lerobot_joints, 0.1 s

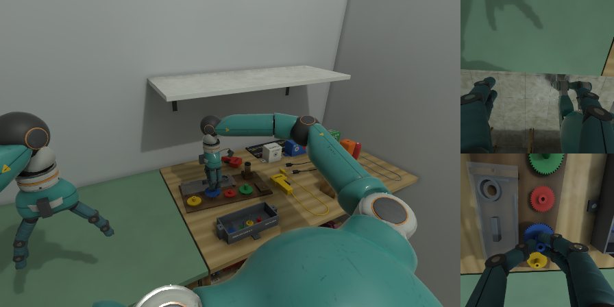R joints 135 45 -91 74 -72 86 56, 601 -57 75, 0 0 -100, -100 0 0, 2, tips 0 -9 145, 12 10 146, -12 10 146. L joints 155 112 -86 121 -60 112 -43, 361 361 221, 0 0 -100, 0 -100 0, 126, tips 0 75 145, 12 -74 147, -12 -74 147. Torso joints 292. Base. Camera -94 239 617, 78 -41 -48, -46 -89 2
{"right_j1.pos": 135.0, "right_j2.pos": 44.9, "right_j3.pos": -91.2, "right_j4.pos": 73.7, "right_j5.pos": -72.1, "right_j6.pos": 85.6, "right_j7.pos": 56.0, "right_grip.pos": 2, "right_thumb_x.pos": 0.0, "right_thumb_y.pos": -9.2, "right_thumb_z.pos": 144.8, "right_index_x.pos": 11.5, "right_index_y.pos": 9.8, "right_index_z.pos": 146.1, "right_middle_x.pos": -11.5, "right_middle_y.pos": 10.3, "right_middle_z.pos": 146.4, "left_j1.pos": 155.1, "left_j2.pos": 111.8, "left_j3.pos": -86.4, "left_j4.pos": 120.9, "left_j5.pos": -59.7, "left_j6.pos": 112.1, "left_j7.pos": -43.5, "left_grip.pos": 100, "left_thumb_x.pos": 0.0, "left_thumb_y.pos": 75.1, "left_thumb_z.pos": 145.4, "left_index_x.pos": 11.5, "left_index_y.pos": -74.1, "left_index_z.pos": 146.5, "left_middle_x.pos": -11.5, "left_middle_y.pos": -74.1, "left_middle_z.pos": 146.5, "t1.pos": 292.2, "forward.pos": 0.0, "left.pos": 0.0, "turn_left.pos": 0.0}

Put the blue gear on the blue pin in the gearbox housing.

{"right_j1.pos": 135.3, "right_j2.pos": 44.9, "right_j3.pos": -91.0, "right_j4.pos": 73.4, "right_j5.pos": -71.8, "right_j6.pos": 86.1, "right_j7.pos": 55.8, "right_grip.pos": 0, "right_thumb_x.pos": 0.0, "right_thumb_y.pos": 1.8, "right_thumb_z.pos": 139.6, "right_index_x.pos": 11.5, "right_index_y.pos": 1.0, "right_index_z.pos": 142.7, "right_middle_x.pos": -11.5, "right_middle_y.pos": 0.1, "right_middle_z.pos": 142.5, "left_j1.pos": 155.1, "left_j2.pos": 111.7, "left_j3.pos": -86.4, "left_j4.pos": 120.9, "left_j5.pos": -59.7, "left_j6.pos": 112.1, "left_j7.pos": -43.5, "left_grip.pos": 100, "left_thumb_x.pos": 0.0, "left_thumb_y.pos": 75.1, "left_thumb_z.pos": 145.4, "left_index_x.pos": 11.5, "left_index_y.pos": -74.1, "left_index_z.pos": 146.5, "left_middle_x.pos": -11.5, "left_middle_y.pos": -74.1, "left_middle_z.pos": 146.5, "t1.pos": 292.2, "forward.pos": -0.1, "left.pos": 0.0, "turn_left.pos": 0.0}
